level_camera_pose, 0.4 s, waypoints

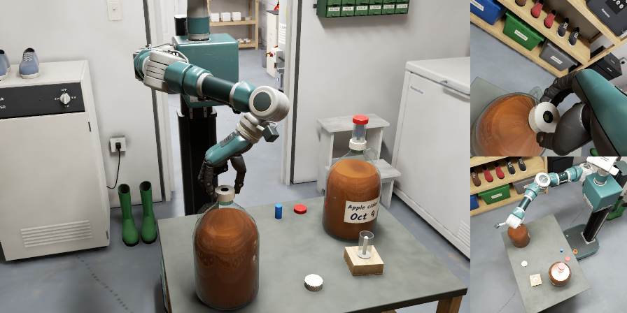R -32 503 885, 0 100 0, -99 0 -14, 37, tips 9 18 124, 25 69 125, 7 71 126, -10 43 56, -22 42 51. Base. Camera 792, -1 43 90, 100 1 0
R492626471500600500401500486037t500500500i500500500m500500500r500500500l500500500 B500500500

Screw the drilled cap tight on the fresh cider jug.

R492621471501600500401501486042t501498500i500503500m500502500r500499500l501500501
